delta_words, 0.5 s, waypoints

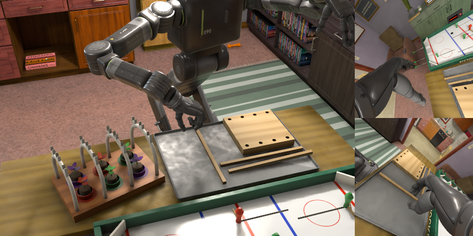R 22 834 1125, 1 100 2, 95 -1 32, 24, tips 15 27 124, 24 66 125, 7 66 125, -10 40 66, -21 39 59. L 473 552 1205, 0 100 1, -50 0 87, 96, tips 15 12 123, 21 -106 124, 4 -106 125, -13 -107 122, -28 -104 102. Base. Camera 979, -1 58 82, 100 2 0

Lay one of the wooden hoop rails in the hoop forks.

R right 71 down 85 away 17 tipnear 1 cw 3 open 1t500500500i500499500m500500500r500500500l500500500 L down 1 B500500500
